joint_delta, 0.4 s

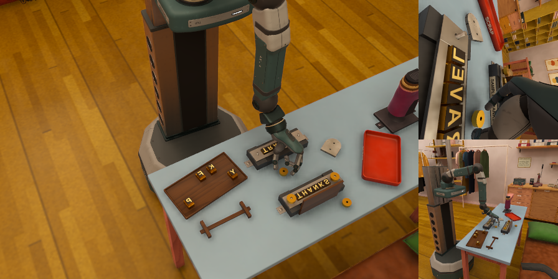R joints -12 68 110 -44 -44, 574 93 746, 35 -35 -87, 70 71 0, 24, tips 15 20 124, 15 73 125, 6 43 75. Torso joints 712. Camera 1160 -403 1894, -55 22 -80, 39 92 -1

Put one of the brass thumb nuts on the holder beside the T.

R500516489495500497t500501500i500499500m500500499
